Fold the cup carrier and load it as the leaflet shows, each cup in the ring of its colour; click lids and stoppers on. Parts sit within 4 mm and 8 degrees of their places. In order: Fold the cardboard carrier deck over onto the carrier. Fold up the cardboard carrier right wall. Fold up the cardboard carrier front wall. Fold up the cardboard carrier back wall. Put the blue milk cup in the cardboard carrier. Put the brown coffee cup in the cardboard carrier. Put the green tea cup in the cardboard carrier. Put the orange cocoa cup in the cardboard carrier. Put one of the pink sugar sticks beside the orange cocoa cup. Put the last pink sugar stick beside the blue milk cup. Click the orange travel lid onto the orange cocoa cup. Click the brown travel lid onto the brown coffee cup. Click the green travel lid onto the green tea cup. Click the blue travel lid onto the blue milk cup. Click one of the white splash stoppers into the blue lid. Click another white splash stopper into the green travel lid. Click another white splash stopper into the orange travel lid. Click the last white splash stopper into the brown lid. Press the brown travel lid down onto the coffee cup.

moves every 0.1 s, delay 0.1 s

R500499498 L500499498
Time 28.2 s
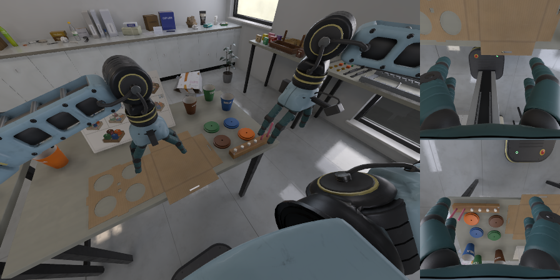C547 R553569330500600500414500450112t519434631i519566631m481566631r481434631e609519278 L464581314500600500587500550112t519566631i519434631m481434631r481566631e409542263 E470548

E510502
E536508
L499500499 E570517
L499500499 E599524
E613527
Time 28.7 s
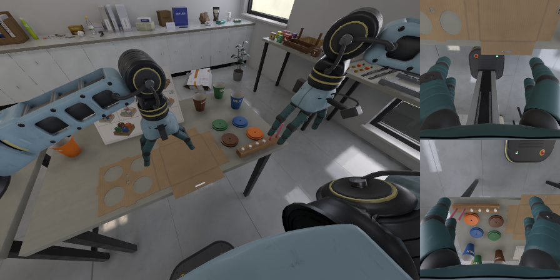C549 R564568324500600500409500460112t519434631i519566631m481566631r481434631e614519266 L473581318500600500592500540112t519566631i519434631m481434631r481566631e413541274 E477549

E607525
E580519
hold
hold
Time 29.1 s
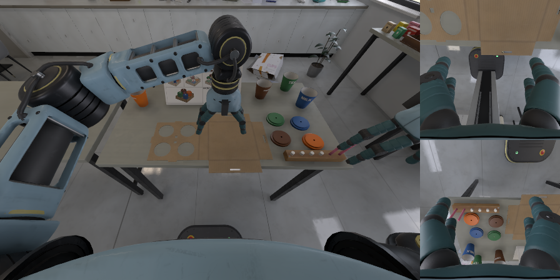C555 R596566290500600500400500502112t519434631i519566631m481566631r481434631e617517217 L512579324500600500600500498112t519566631i519434631m481434631r481566631e438540309 E502555

hold
hold
hold
hold
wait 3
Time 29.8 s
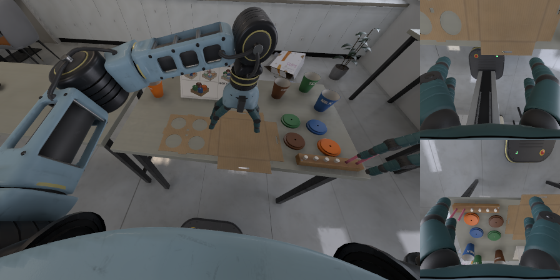C556 R600566283500600500400500509112t519434631i519566631m481566631r481434631e616517209 L518579323500600500600500490112t519566631i519434631m481434631r481566631e444540313 E506556

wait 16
R499497499 L499497499
R499491499e501492501 L499491499e501492500
R499482499e501482501 L499482499e501482500
R499473499e501473501 L499473499e500473500
R498467499e500470502 L499467499e501469500
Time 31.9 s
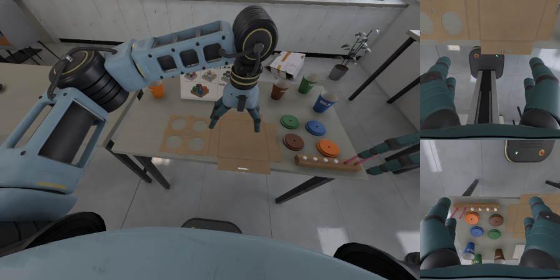C556 R600566283500600500400500509112t519434631i519566631m481566631r481434631e616518209 L518579323500600500600500490112t519566631i519434631m481434631r481566631e444541313 E506556

R498466499e500471502 L499466499e501470500
R499469499e500473502 L499469499e501472500
R499474499e501474501 L499474499e500474500
R499481499e501477501 L499482499e499479500
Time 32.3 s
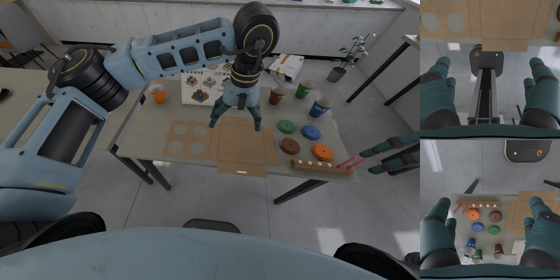C556 R600565284500600500400500509112t519434631i519566631m481566631r481434631e616518209 L518577323500600500600500490112t519566631i519434631m481434631r481566631e444540313 E506556

hold
hold
R499499499 L498499499
hold
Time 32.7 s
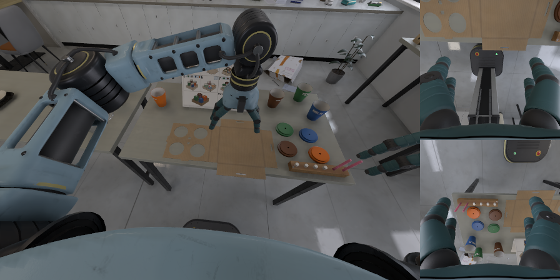C556 R600566284500600500400500509112t519434631i519566631m481566631r481434631e616517209 L518579323500600500600500490112t519566631i519434631m481434631r481566631e444540313 E506556

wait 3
R499503501501500501500e503505502 L499499499
R499509505502501504500e509514504
R497518511503502508500e516527508
R494527518504501512500e521539515
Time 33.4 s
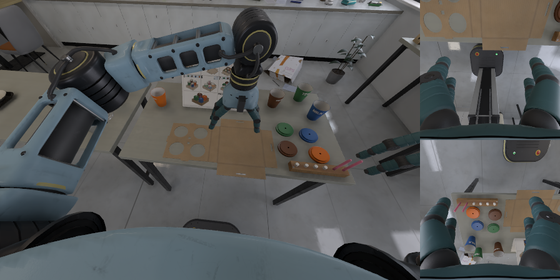C556 R600567284499600501400499509112t519434631i519566631m481566631r481434631e617518209 L518579323500600500600500490112t519566631i519434631m481434631r481566631e444540313 E506556

R487536525503500514500e525550524
R476542532503497515500e524554536
R463545539501494513500e523555549
R452546542501489509500e517547562
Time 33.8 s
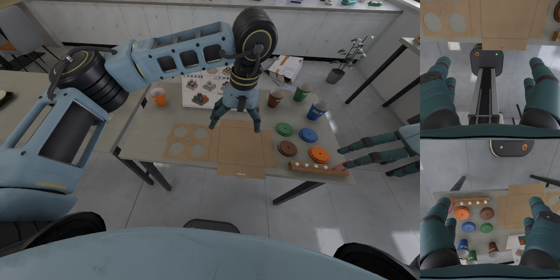C556 R597578292483598504402483510112t519434631i519566631m481566631r481434631e624533216 L518579323500600500600500490112t519566631i519434631m481434631r481566631e444540313 E506556

R443543543500486503500e508539572
R439540540500483498500e500526576 Le501499499
R441535534500482493500e492512577 Le501499499
R449529528501483488500e487499571
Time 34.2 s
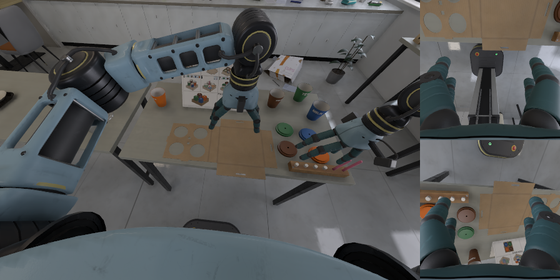C556 R580594306476597500403476496112t519434631i519566631m481566631r481434631e628548238 L518579323500600500600500490112t519566631i519434631m481434631r481566631e443540313 E506556

R461523522503485484500e483488562 Le501498499
R473517517503487484500e482483550
R483513512503490486500e484485538 Le500503500
R490507508503493490500e488487524
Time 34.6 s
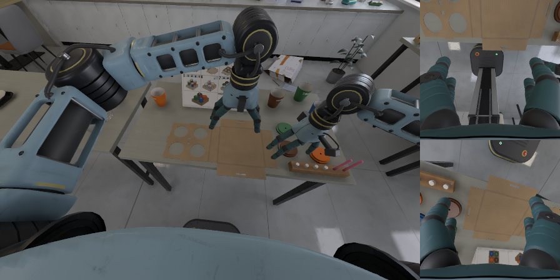C556 R566602314491600498403491478112t519434631i519566631m481566631r481434631e623545259 L518579322500600500600500490112t519566631i519434631m481434631r481566631e444538313 E506556

R495504504e493493513
hold
hold
hold
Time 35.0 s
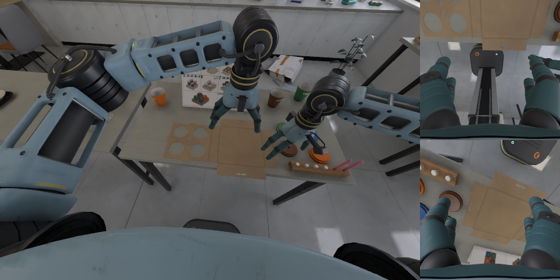C556 R564604317500600500404500472112t519434631i519566631m481566631r481434631e620542265 L518579322500600500600500490112t519566631i519434631m481434631r481566631e444539313 E506556

hold
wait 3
R498498498
hold
hold
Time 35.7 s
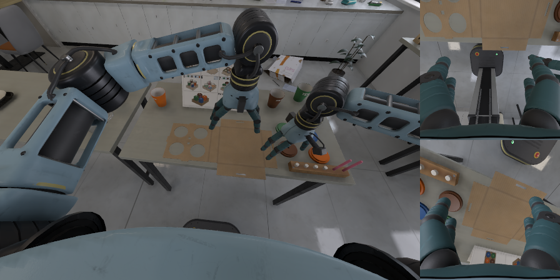C556 R564605316500600500404500472112t519434631i519566631m481566631r481434631e620542265 L518579323500600500600500490112t519566631i519434631m481434631r481566631e444539313 E506556

hold
hold
B501496504
B503487513
B506475524
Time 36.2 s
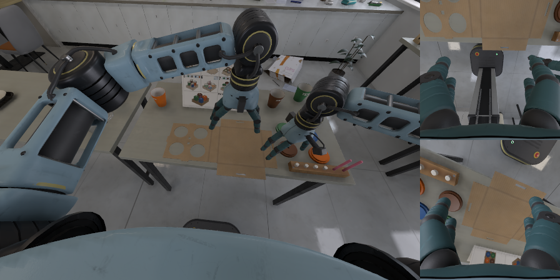C556 R564604316500600500404500472112t519434631i519566631m481566631r481434631e620542265 L518579323500600500600500490112t519566631i519434631m481434631r481566631e444539313 E506556

B510464535
B513455543
B515448551
B516443555
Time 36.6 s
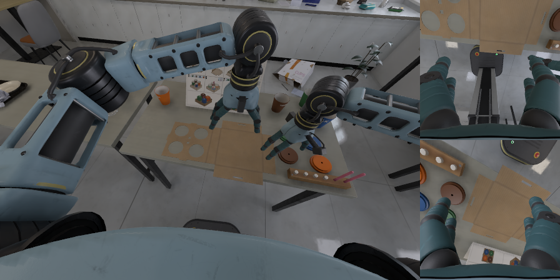C556 R564604317500600500404500472112t519434631i519566631m481566631r481434631e621542266 L518579323500600500600500490112t519566631i519434631m481434631r481566631e445539313 E506556

B517440558
B517440558
B517442557
B516447552
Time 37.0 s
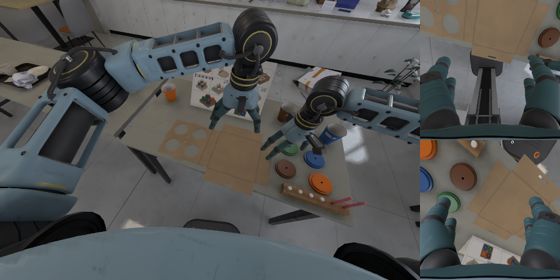C556 R564604317500600500404500472112t519434631i519566631m481566631r481434631e620542265 L518579323500600500600500490112t519566631i519434631m481434631r481566631e444539313 E506556

B513454545
B510463537
B507472527
B505483516
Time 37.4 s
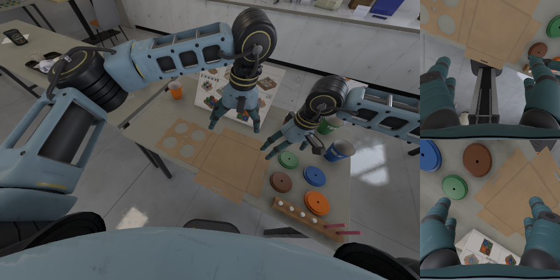C556 R563605316499600500404499472112t519434631i519566631m481566631r481434631e619542265 L517579322500600500600500490112t519566631i519434631m481434631r481566631e442539312 E506556

hold
hold
hold
hold
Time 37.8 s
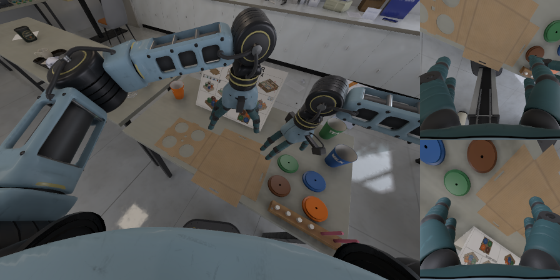C556 R563604316500600500404500472112t519434631i519566631m481566631r481434631e619542265 L517579322500600500600500490112t519566631i519434631m481434631r481566631e442539313 E506556

hold
hold
hold
hold
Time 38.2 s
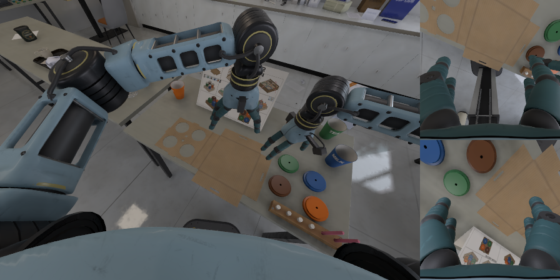C556 R564605316499600500404500472112t519434631i519566631m481566631r481434631e620542265 L518579323500600500600500490112t519566631i519434631m481434631r481566631e444539313 E506556

hold
R496501498501492500500t500509500i500491500m500491500r500509500 L486510505500502499500t500490500i500510500m500510500r500490500
R494503497501484500500t500512500i500488500m500488500r500512500 L473521512500504499500t500488500i500512500m500512500r500488500
R492504497501478500500t500511500i500489500m500489500r500511500 L459533520500506498500t500489500i500511500m500511500r500489500
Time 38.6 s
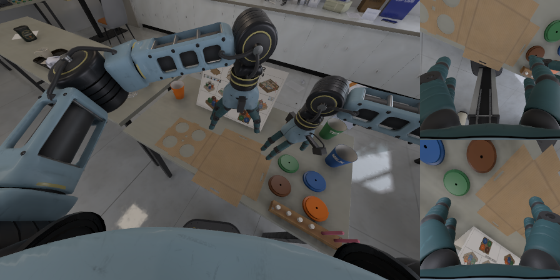C556 R563605316500600500405500470112t519436631i519564631m481564631r481436631e620542265 L518580323500600500599500490112t519564631i519436631m481436631r481564631e443540313 E506556

R490504497501476500500t500511499i500490499m500490499r500510499 L451538524500507498500t500489500i500511500m500511500r500489500
R490504497501476501500t500510500i500490500m500490500r500510500 L448541525500508498500t500489499i500511500m500511500r500489500
R490505497501475501500t500512501i500481501m500481501r500519501 L447542525500508498500t500489494i500511496m500511496r500489496
R491505496501475501500t500503500i500497500m500497500r500503500 L448542525500508498500t500488487i500511490m500511490r500489490
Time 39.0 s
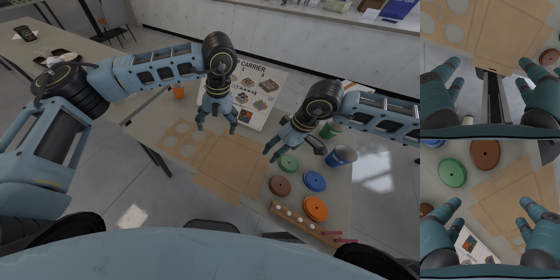C556 R561606316499600501415500447083t519452631i519550631m481550631r481450631e620543266 L504591330502600500598498483081t519548631i519450632m481450632r481550631e429547312 E506556

R491505496501475501500t500513499i500482499m500482499r500518499 L448542526499508498500t500484483i500515484m500515484r500485484
R491504497501476501500t500498499i500504499m500504499r500496499 L448542526499508498500t500487486i500515484m500515484r500485484
R491504497501476501500 L447542526500508498500t500490490i500512487m500512487r500488487
R491505497501476501500 L447542526500508498500t500497496i500509491m500509491r500491491
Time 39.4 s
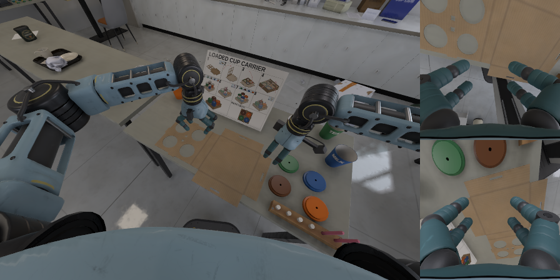C556 R558608315497600502434499425059t519462631i519537632m481537632r481463632e619544267 L487606339505600498596495473046t519530615i519467618m481467618r481533618e414553307 E506556

R491505496501475501500e498499504 L447542526500508498500t500498497i500503496m500503496r500497496
R492505496501475501500 L448541526500507498500t500498499i500502498m500502498r500498498
R492504497501476501500 L449542525500507498500t500497499i500503499m500503499r500497499
R492505497501476502500 L449542525500508498500t500493496i500511494m500511494r500489494
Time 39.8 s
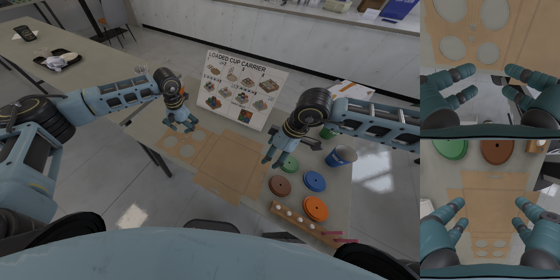C556 R555610314496600502458500409074t519455631i519545631m481545631r481455631e619544268 L469620348508600497593492465034t519525610i519475610m481475610r481525610e406558302 E506556

R492505497500476502500 L449543525500508498500t500498498i500503498m500503498r500497498
R492505497500476502500 L451543524500508498500t500502500i500498500m500498500r500502500
R492504497500476501500 L456544522500507499500
R491504497501476501500 L467542516500506499500
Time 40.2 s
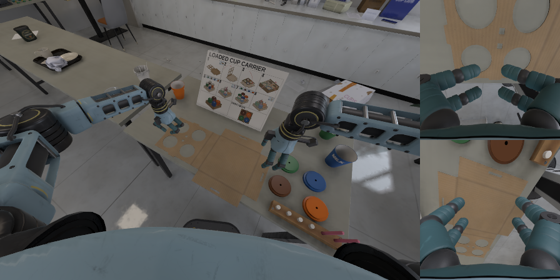C556 R553612313494600500485499401074t519455631i519545631m481545631r481455631e618545269 L453634356510599495589489457026t519522608i519480608m481480608r481521607e403563299 E506556

R491505497501475501500 L480538510t500501501i500498501m500498501
R492505497500475502500 L492526504501503500500
R492505496500475502500
R492504496500476502500 L500503499501501500500
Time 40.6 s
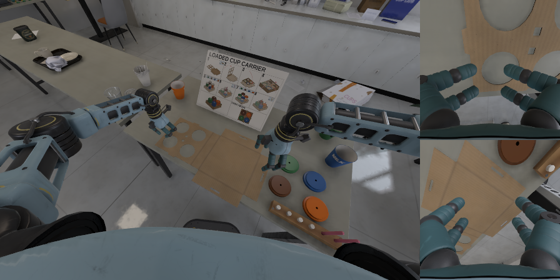C556 R550613312492600499513500401074t519455631i519545631m481545631r481455631e617546271 L444648361511599493587487452032t519524609i519476609m481476609r481524609e406568299 E506556

R492505496500476501500e495500509
R492505497500476501500e494500509 L500499499
R492505497499476501500e494500510
R492505497499476501500e494502509
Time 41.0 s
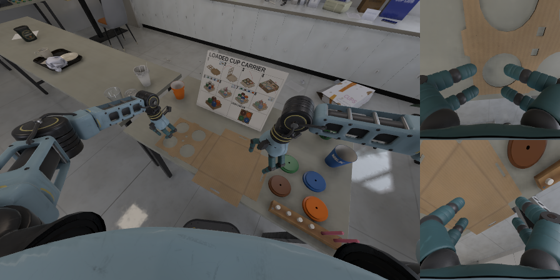C556 R547615312492600496540500408074t519455631i519545631m481545631r481455631e615547273 L444649361511599494586488451032t519525609i519476609m481476609r481524609e406568299 E506556

R492505497499475501500e494502509
R491505497499475501500e493502510
R491505497499476502500e492502510
R491504497499476501500
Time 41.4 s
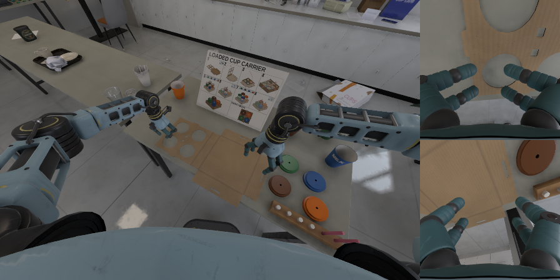C556 R544617311492599493564499424074t519455631i519545631m481545631r481455631e613547276 L444648361511599494586488451032t519525609i519476609m481476609r481524609e406568299 E506556

R492504497500476501500
R492504497500475501500
R492505497499476501500
R492505497499476501500
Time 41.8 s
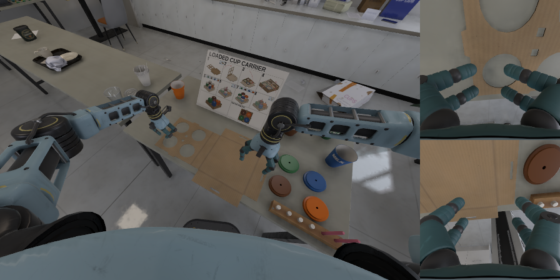C556 R542618310493599490583500444074t519455631i519545631m481545631r481455631e611547279 L444648361511599494586488451032t519525609i519476609m481476609r481524609e406568299 E506556

R491505497499476501500
R491505497499475501500
R491505497499475501500
R492505496499476500500
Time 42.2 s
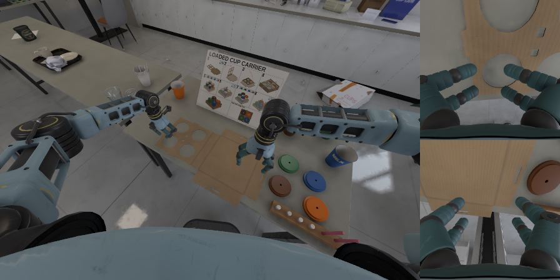C556 R539620309496599487595500470074t519455631i519545631m481545631r481455631e608549283 L444648361511599494586488451032t519525609i519476609m481476609r481524609e406568299 E506556

R492505496499476500500
R492504496499476500500
R491504497499476500500
R491505497499476500500e486500511
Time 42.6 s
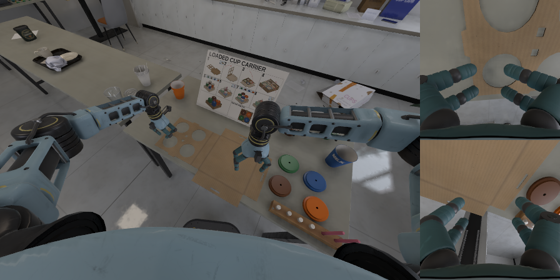C556 R536622308500599484600500498074t519455631i519545631m481545631r481455631e604550286 L444648361511599494586488451032t519525609i519476609m481476609r481524609e406568299 E506556

R491505497499475500500e486498511
R492505497499475500500e486501510
R492505497499475500500e487502509
R492504497499476500500e486503509
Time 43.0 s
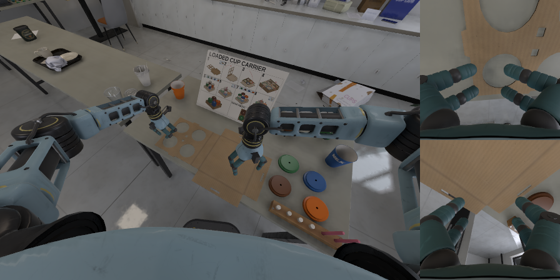C556 R533624308505599484597500526074t519455631i519545631m481545631r481455631e599549289 L444648361511599494586488451032t519525609i519476609m481476609r481524609e406568299 E506556

R492505496499476500500e486500509
R492505496499476500500e487502508
R491505496499476499500e484503509
R491505497499476499500e486502508
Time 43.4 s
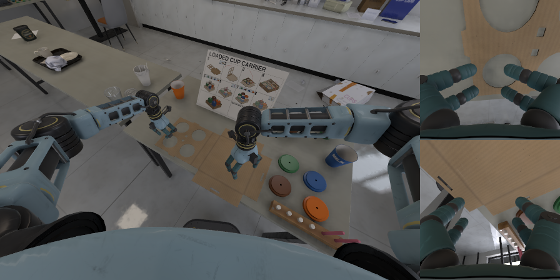C556 R530625307510598484585500552074t519455631i519545631m481545631r481455631e595550292 L444648361511599494586488451032t519525609i519476609m481476609r481524609e406568299 E506556

R491505496499476499500
R492505496499475499500
R492505496499475499500
R492505496499475499500
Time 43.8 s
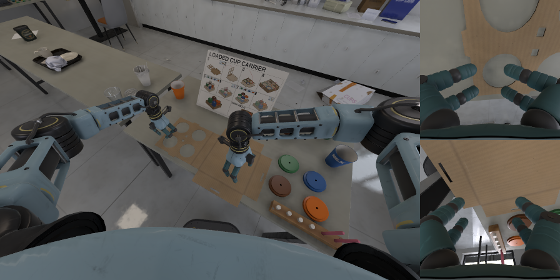C556 R528627306515598486568500574074t519455631i519545631m481545631r481455631e590551295 L444648361511599494586488451032t519525609i519476609m481476609r481524609e406568299 E506556

R492505497499476499500
R492505497499476499500
R492505496500476499500
R492505496500476499500
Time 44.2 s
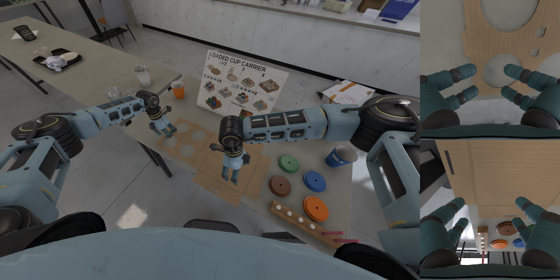C556 R525629305520597490544500590074t519455631i519545631m481545631r481455631e585551297 L444648361511599494586488451032t519525609i519476609m481476609r481524609e406568299 E506556

R492505496500475499500
R492505496500475499500
R492505496500476499500
R492505496500476499500
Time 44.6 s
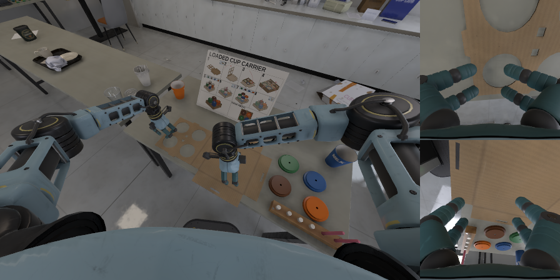C556 R522631305523597496517500599074t519455631i519545631m481545631r481455631e581551299 L444648361511599494586488451032t519525609i519476609m481476609r481524609e406568299 E506556

R493505497500476499500
R493506496500475499500
R493506496500476499500
R493506496500476499500
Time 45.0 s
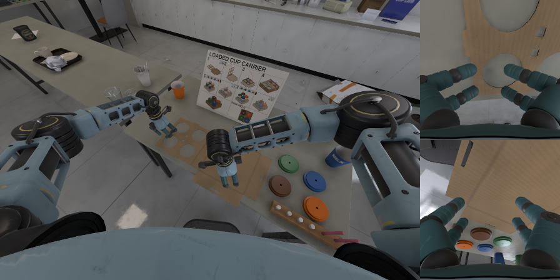C556 R519633304525597503489500599074t519455631i519545631m481545631r481455631e577551300 L444648361511599494586488451032t519525609i519476609m481476609r481524609e406568299 E506556

R493506496500476499500
R493506496500475499500
R494506497501475499500
R494506497501475499500
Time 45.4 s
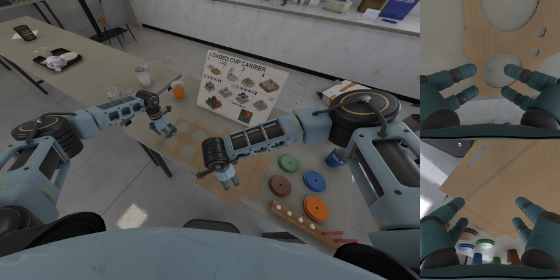C556 R517635303525596510462501592074t519455631i519545631m481545631r481455631e573551301 L444648361511599494586488451032t519525609i519476609m481476609r481524609e406568299 E506556

R495507497501476499500
R495508497501476500500
R496508497501476500500
R497509497501475500500
